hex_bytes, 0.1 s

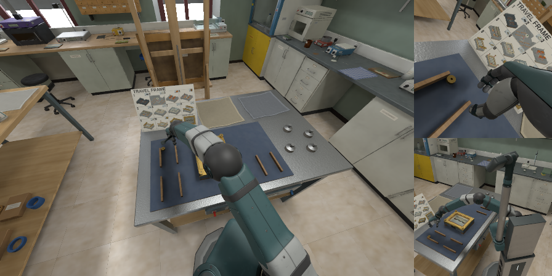R -213 680 528, -2 100 -1, -53 0 85, 39, tips 15 20 125, 24 74 125, 7 74 125. Base. Head 36 51. Camera 776, 0 78 63, 100 0 0

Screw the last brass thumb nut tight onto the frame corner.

8EB8888628097F079698E800800800800800800800800800800800800800800
